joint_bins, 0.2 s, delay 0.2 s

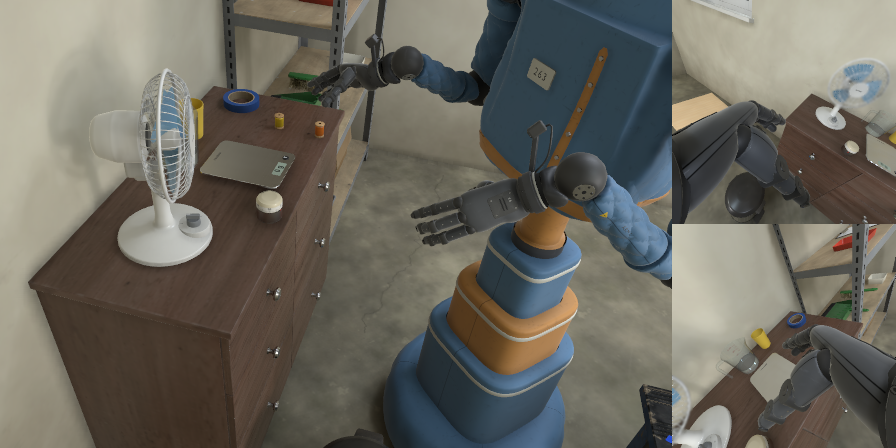R joints -14 13 5 135 -31 -85 126, 388 -435 1080, 83 -14 -55, -27 -95 -18, 96, tips 17 -13 122, 29 106 124, 6 107 125, -18 107 121. L joints 12 19 -16 127 37 -78 57, 435 83 1127, -2 -74 -67, -99 -7 10, 96, tips 17 13 122, 29 -106 124, 6 -107 125, -18 -107 121. Torso joints 535. Camera 1028 627 1722, -43 -64 -64, -86 51 7

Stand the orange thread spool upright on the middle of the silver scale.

128 131 135 132 136 119 120 224 128 137 130 127 119 129 128 118 128 129 118 128 128 128 128 128 128 128 128 255 128 128 128 128 128 128 128 128 128 128 128 128 128
